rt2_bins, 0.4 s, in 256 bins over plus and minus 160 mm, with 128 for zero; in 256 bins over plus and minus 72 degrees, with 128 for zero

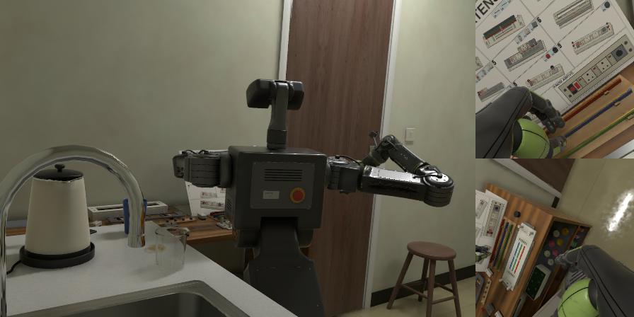R 238 -333 242, 14 95 -29, 50 -32 -81, 96, tips 15 -12 123, 21 106 124, 4 106 125, -13 107 122, -28 104 102. L 525 -24 93, 1 0 -100, -95 -31 0, 9, tips 15 -35 124, 24 -59 126, 6 -59 125, -10 -40 66, -22 -39 60. Base. Camera -1381 457 534, 96 -23 -14, -22 -97 6

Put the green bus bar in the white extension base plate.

0 128 128 128 128 128 128 0 128 128 128 128 128 128 128 128 128 128 128 128 128 128 128 126 106 96 128 128 132 231 128 128 128 128 128 128 128 128 128 128 128 128 128 128 128 128 128 128
